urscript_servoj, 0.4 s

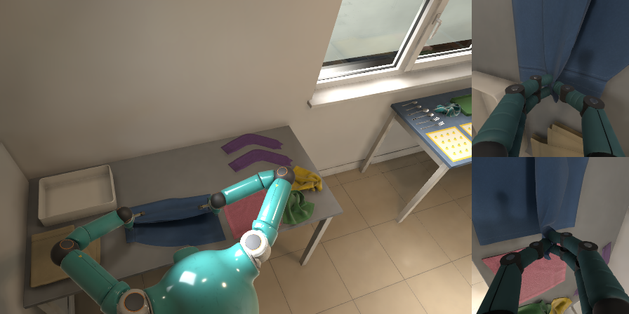R joints 92 78 -95 138 58 -72 98, 399 -248 139, 42 -10 -90, 89 -15 43, 0, tips 0 -7 145, 12 5 145, -12 4 146. L joints 92 51 -99 98 -112 52 -113, 549 135 72, 40 -7 -91, -90 17 -41, 0, tips 0 12 144, 12 -4 147, -12 -5 147. Torso joints 487. Base. Camera -383 170 1567, 54 -36 -76, -49 -87 7
servoj([1.6118, 1.3605, -1.6627, 2.4038, 1.0126, -1.2517, 1.7072]) # right
rq_move(255) # right
set_thumb([0.000, -0.007, 0.145]) # right
set_index([0.012, 0.005, 0.145]) # right
set_middle([-0.012, 0.004, 0.146]) # right
servoj([1.6126, 0.8846, -1.7288, 1.7018, -1.9607, 0.9012, -1.9661]) # left
rq_move(255) # left
set_thumb([0.000, 0.012, 0.144]) # left
set_index([0.012, -0.004, 0.147]) # left
set_middle([-0.012, -0.005, 0.147]) # left
set_torso([0.487])
set_base([0.000, 0.000, 0.0000])

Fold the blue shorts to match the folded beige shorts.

servoj([1.5094, 1.3141, -1.6989, 2.4890, 0.8229, -1.3112, 1.8552]) # right
set_thumb([0.000, 0.020, 0.126]) # right
set_index([0.012, -0.015, 0.134]) # right
set_middle([-0.012, -0.018, 0.133]) # right
servoj([1.5850, 0.9073, -1.7385, 1.7747, -2.0832, 0.8947, -1.8648]) # left
set_thumb([0.000, -0.016, 0.128]) # left
set_index([0.012, 0.020, 0.133]) # left
set_middle([-0.012, 0.019, 0.133]) # left
